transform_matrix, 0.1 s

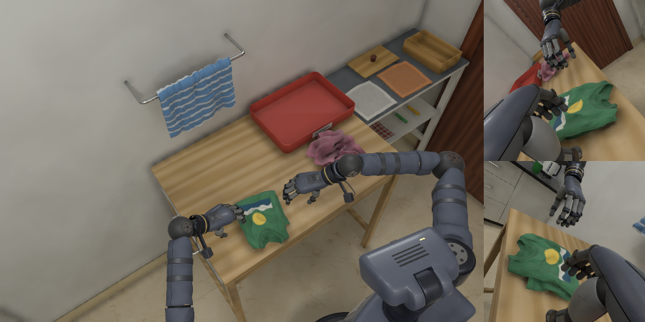R 502 -70 922, 13 24 -96, 44 85 27, 63, tips 15 8 125, 21 86 126, 4 86 125, -13 87 122, -28 88 109. L 547 166 923, 1 -28 -96, -3 96 -28, 57, tips 15 -11 124, 21 -83 125, 4 -84 125, -13 -84 122, -28 -85 109. Base. Camera -1 373 2099, 52 -26 -81, -54 -84 -8
right matrix: -0.886 0.445 0.129 0.502 0.463 0.853 0.242 -0.070 -0.002 0.274 -0.962 0.922; gripper: 0.063; thumb: 0.015 0.008 0.125; index: 0.021 0.086 0.126; middle: 0.004 0.086 0.125; ring: -0.013 0.087 0.122; little: -0.028 0.088 0.109
left matrix: -0.999 -0.033 0.009 0.547 -0.034 0.960 -0.277 0.166 0.000 -0.277 -0.961 0.923; gripper: 0.057; thumb: 0.015 -0.011 0.124; index: 0.021 -0.083 0.125; middle: 0.004 -0.084 0.125; ring: -0.013 -0.084 0.122; little: -0.028 -0.085 0.109
base: 0.000 0.000 0.000

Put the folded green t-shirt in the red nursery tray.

right matrix: -0.901 0.417 0.118 0.507 0.433 0.870 0.237 -0.058 -0.004 0.264 -0.964 0.918; gripper: 0.057; thumb: 0.015 0.015 0.124; index: 0.021 0.082 0.126; middle: 0.004 0.083 0.125; ring: -0.013 0.084 0.122; little: -0.028 0.087 0.109
left matrix: -1.000 -0.010 0.005 0.551 -0.011 0.966 -0.258 0.154 -0.002 -0.258 -0.966 0.918; gripper: 0.051; thumb: 0.015 -0.018 0.124; index: 0.021 -0.079 0.125; middle: 0.004 -0.081 0.125; ring: -0.013 -0.083 0.122
